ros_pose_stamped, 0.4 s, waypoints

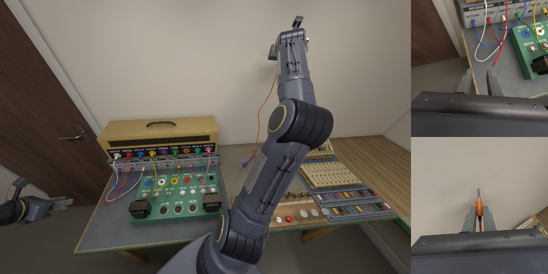R 356 -778 618, 41 -84 -36, -90 -44 0, 13. L 588 219 205, 36 -49 -80, -81 -59 0, 28. Base. Head -40 41. Camera 37 -55 760, 58 -48 -66, -64 -77 0
right_pose: {position: {x: 0.3556, y: -0.7782, z: 0.6184}, orientation: {x: 0.699, y: -0.439, z: 0.480, w: 0.298}}
right_gripper: {position: 0.0126}
left_pose: {position: {x: 0.5879, y: 0.2193, z: 0.2046}, orientation: {x: 0.846, y: -0.428, z: 0.283, w: 0.145}}
left_gripper: {position: 0.0277}
base: {forward: 0.0000, left: 0.0000, turn_left: 0.000}
head: {pan: -0.698, tilt: 0.715}

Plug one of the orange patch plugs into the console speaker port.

right_pose: {position: {x: 0.3556, y: -0.7782, z: 0.6185}, orientation: {x: 0.698, y: -0.439, z: 0.480, w: 0.298}}
right_gripper: {position: 0.0002}
left_pose: {position: {x: 0.5881, y: 0.2194, z: 0.2044}, orientation: {x: 0.846, y: -0.428, z: 0.283, w: 0.145}}
